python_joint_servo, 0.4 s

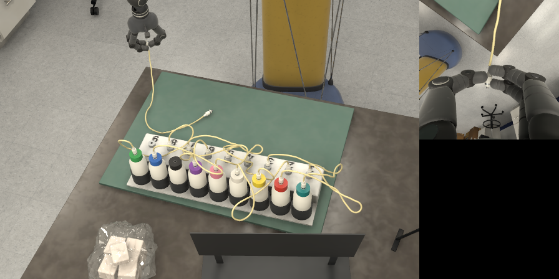R joints 130 80 -142 124 -84 1 -158, 471 -567 92, -14 -5 -99, 33 -95 0, 2, tips 0 -14 160, 15 8 161, -15 13 161. Torso joints 786. Base. Camera 2120 -34 1548, -63 -13 -77, -10 99 -8
arm.servo_j([2.264, 1.392, -2.479, 2.160, -1.461, 0.020, -2.762])
arm.gripper.move(0.002)
arm.move_thumb(0.000, -0.014, 0.160)
arm.move_index(0.015, 0.008, 0.161)
arm.move_middle(-0.015, 0.013, 0.161)
torso.move(0.786)
base.move(0.000, 0.000, 0.000)

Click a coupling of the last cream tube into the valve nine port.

arm.servo_j([2.296, 1.389, -2.515, 2.164, -1.461, 0.024, -2.761])
arm.gripper.move(0.000)
arm.move_thumb(0.000, -0.003, 0.153)
arm.move_index(0.015, 0.000, 0.156)
arm.move_middle(-0.015, 0.002, 0.156)
torso.move(0.784)
base.move(0.001, 0.000, 0.001)
